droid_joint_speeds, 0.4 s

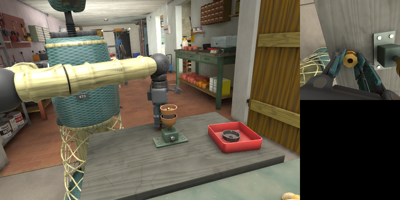R joints 94 -3 91 104 -86 -90 -134, 480 312 37, 0 -1 -100, 88 -48 1, 35. Torso joints 486. Camera 1110 90 362, -91 26 -33, 30 95 -8

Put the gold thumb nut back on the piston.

[0.04, 0.00, 0.02, 0.00, 0.04, -0.01, 0.00, 1.00, 0.000]
